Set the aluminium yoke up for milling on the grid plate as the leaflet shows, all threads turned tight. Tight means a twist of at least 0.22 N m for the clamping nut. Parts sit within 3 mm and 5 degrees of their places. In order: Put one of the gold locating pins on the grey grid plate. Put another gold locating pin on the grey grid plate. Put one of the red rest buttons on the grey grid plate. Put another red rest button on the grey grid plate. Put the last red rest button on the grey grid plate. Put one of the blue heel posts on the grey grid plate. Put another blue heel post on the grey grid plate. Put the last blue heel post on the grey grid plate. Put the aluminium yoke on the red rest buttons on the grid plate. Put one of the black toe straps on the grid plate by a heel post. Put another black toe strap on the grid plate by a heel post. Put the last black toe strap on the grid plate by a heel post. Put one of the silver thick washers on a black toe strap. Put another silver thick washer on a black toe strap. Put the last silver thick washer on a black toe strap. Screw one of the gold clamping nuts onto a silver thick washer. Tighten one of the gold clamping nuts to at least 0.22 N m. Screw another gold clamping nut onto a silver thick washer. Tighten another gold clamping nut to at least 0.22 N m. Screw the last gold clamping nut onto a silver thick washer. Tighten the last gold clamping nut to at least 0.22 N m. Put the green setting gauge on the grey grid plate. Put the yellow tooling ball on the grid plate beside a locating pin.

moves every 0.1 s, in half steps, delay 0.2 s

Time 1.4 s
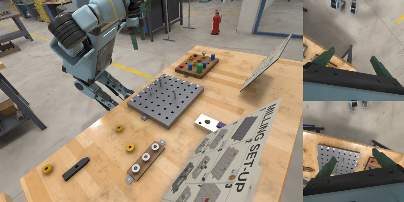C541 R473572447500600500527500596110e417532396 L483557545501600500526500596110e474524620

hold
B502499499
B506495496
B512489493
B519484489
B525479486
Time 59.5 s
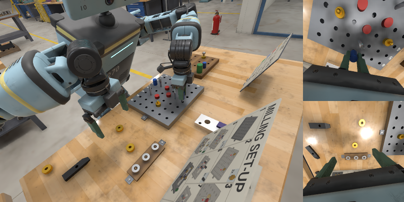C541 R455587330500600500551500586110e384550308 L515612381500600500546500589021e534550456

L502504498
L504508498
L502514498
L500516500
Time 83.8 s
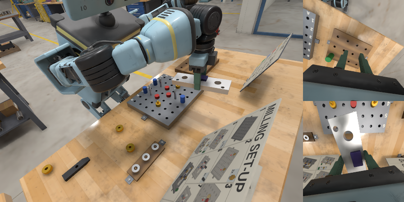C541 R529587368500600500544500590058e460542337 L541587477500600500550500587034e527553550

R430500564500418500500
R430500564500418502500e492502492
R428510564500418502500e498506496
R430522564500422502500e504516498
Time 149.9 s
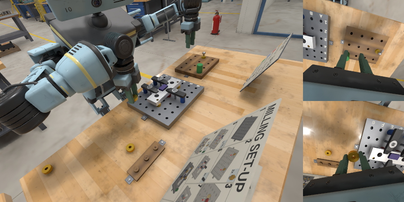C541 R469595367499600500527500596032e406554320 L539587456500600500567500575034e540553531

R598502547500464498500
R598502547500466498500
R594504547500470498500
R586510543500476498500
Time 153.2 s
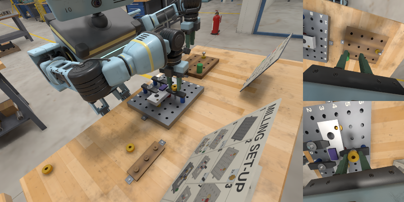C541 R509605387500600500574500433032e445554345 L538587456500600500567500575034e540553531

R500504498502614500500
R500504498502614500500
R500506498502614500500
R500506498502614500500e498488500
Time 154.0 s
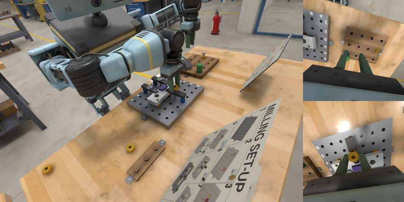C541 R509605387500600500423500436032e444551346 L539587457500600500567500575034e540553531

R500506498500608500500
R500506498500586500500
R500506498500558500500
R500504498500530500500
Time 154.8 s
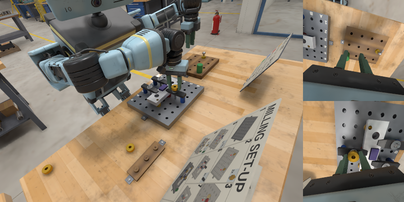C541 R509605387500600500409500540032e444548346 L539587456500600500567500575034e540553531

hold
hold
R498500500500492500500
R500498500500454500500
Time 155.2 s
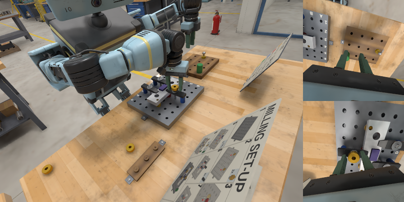C541 R509606387500600500409500540042e444548346 L539587456500600500567500575034e540553531

R500498500500412500500
R500500502500392500500
R500500502500390500500
R500500500500390500500
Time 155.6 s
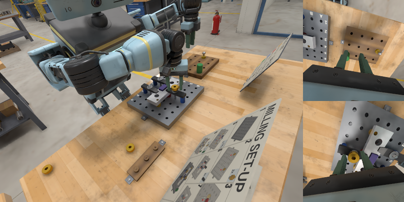C541 R509605387500600500400500507042e444550346 L539587456500600500567500575034e540553531

R500500500498388500500
R500500500498388498500e502504500
R500500500500388500500
R500498498500390500500
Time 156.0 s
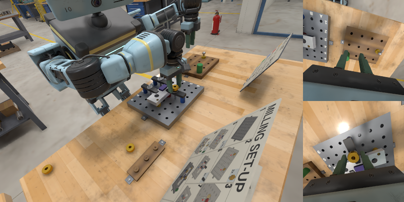C541 R509605387500600500429500430042e445552346 L539587456500600500567500575034e540553531

R500498500500390500500
R500500500500390500500
R500500500500388500500
R500500500498388500500
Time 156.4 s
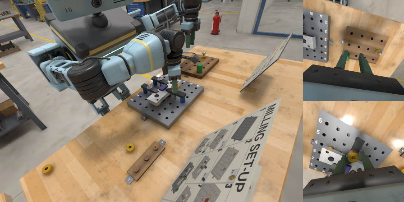C541 R509605387500600500506500400042e445554345 L539587456500600500567500575034e540553531

R500500500498390498500e500498500
R500500502500390500500
R500500500500390500500
R500500500500388500500
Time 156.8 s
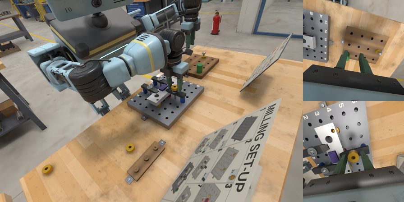C541 R509605387500600500579499439042e445555345 L539587456500600500567500575034e540553531

R500498500500388500500
R500500500498388500500
R500500500498390500500
R500500500500390500500
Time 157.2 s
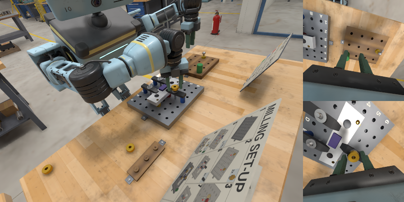C541 R509605387500600500598500519042e445556345 L539587456500600500567500575034e540553531

R500500500500390500500
R500500500498388500500
R500500500498394500500
R500500500500420500500
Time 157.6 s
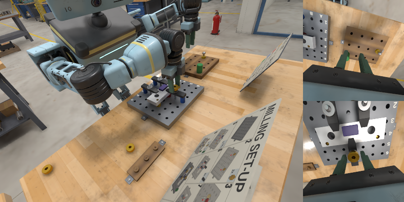C541 R509605387500600500551500586042e445558345 L539587456500600500567500575034e540553531

R500498500500450500479
R500498500500478500500
R502500500500494500500
hold
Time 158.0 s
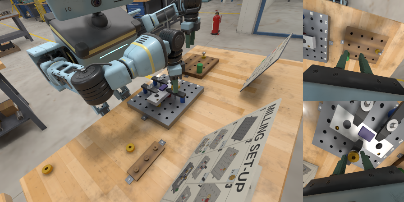C541 R509605387500600500492500600041e445558345 L539587456500600500567500575034e540553531

R502500500500508500500
R502500500500550500500
R500500500500592500500e500492500
R500500500500610500500
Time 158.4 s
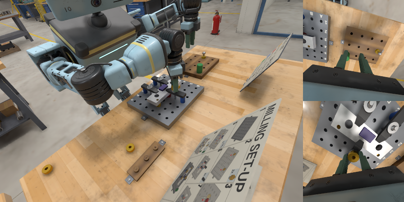C541 R509605387500600500491500600032e445558345 L538587456500600500567500575034e540553531

R502500500502616500500
R502500500502616500500
R500500500502616500500
R500500500502614500500
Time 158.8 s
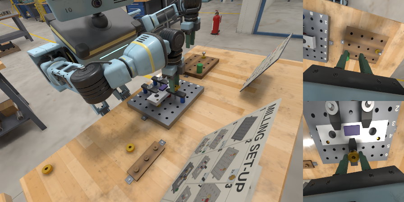C541 R509605387500600500564500577032e445557345 L539587456500600500567500575034e540553531

R500500500502614500500
R500500500502614500500
R500500498502614500500e496488498
R500500500500614500500
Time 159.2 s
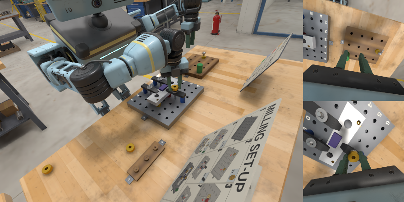C541 R509605387500600500600500500032e445556346 L539587456500600500567500575034e540553531

R500502500500614500500
R500502500500616500500
R500502500500616500500
R500502500502614500500
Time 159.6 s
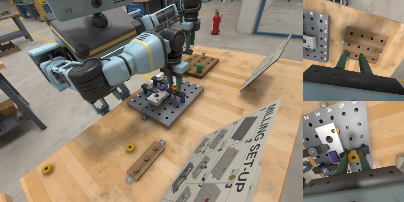C541 R509605387500600500564500423032e445554346 L539587456500600500567500575034e540553531

R500502500502614500500
R500502500502614500500
R500502500502616500500
R500502500502616500500
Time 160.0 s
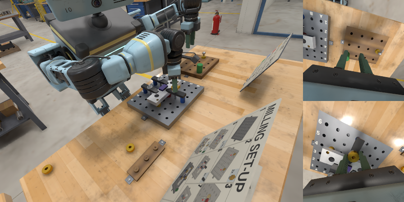C541 R509605387500600500483500402032e445553346 L539587456500600500567500575034e540553531

R500502500502614500500
R500502500502614498500
R500502500502614498500
R500502500502616500500e494482500
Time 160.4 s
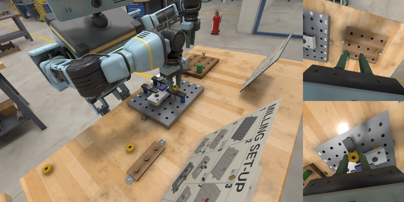C541 R509605387500600500413500451032e445551346 L539587456500600500567500575034e540553531

R500502500500606500500
R500502500500564500500
R500502500500524500500
hold
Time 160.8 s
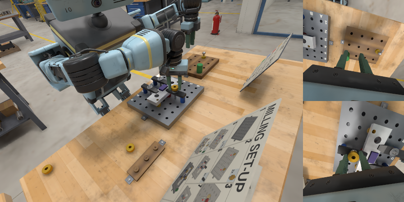C541 R509605387500600500406500533032e444548346 L538587456500600500567500575034e540553531

hold
R500502500500498500510
hold
hold
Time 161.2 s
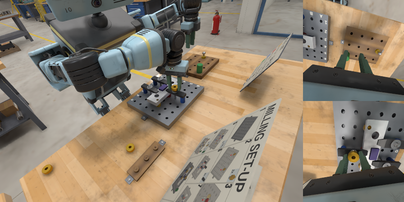C541 R509605387500600500410500543032e444547346 L539587456500600500567500575034e540553531

hold
R500498500500492498500
R500498500500452498500
R500500500500410500500
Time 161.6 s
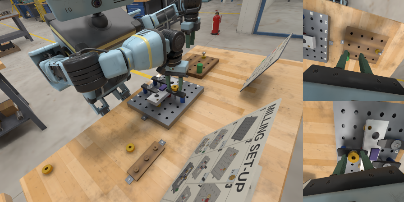C541 R509605387500600500409500542042e444548346 L539587456500600500567500575034e540553531

R500500500500392500500
R500500500500390500500
R500500500498390500500
R500500500498388500500
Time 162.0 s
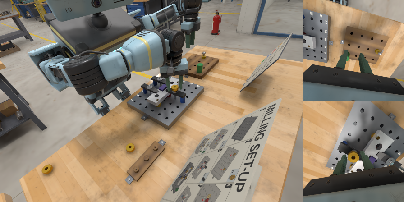C541 R509605387500600500401500487042e444550346 L539587456500600500567500575034e540553531

R500500500500388500500
R500500500500390500500
R500500500498390500500
R500500502498390500500
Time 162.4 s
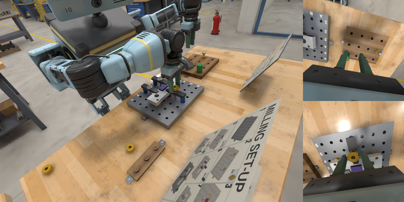C541 R509605387500600500444500417042e444552346 L539587456500600500567500575034e540553531

R500500502500388500500
R500500500500390500500e498504498
R500500498500388500500
R502500498500388500500
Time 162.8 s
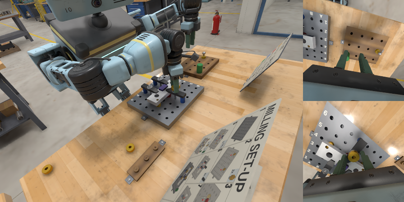C541 R509605387500600500525500403042e445554346 L539587456500600500567500575034e540553531

R502502500500388500500
R500500502500388500500
R498500500500390500500
R500500500500390500500
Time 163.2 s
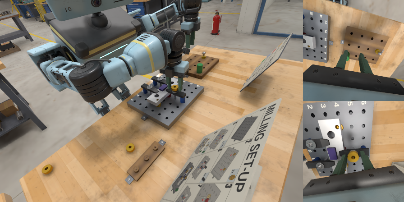C541 R509605387500600500589500455042e445556346 L539587456500600500567500575034e540553531

R500500500500388498500
R500500500500388498500e498498498
R500500500498390500500
R500500500498390500500
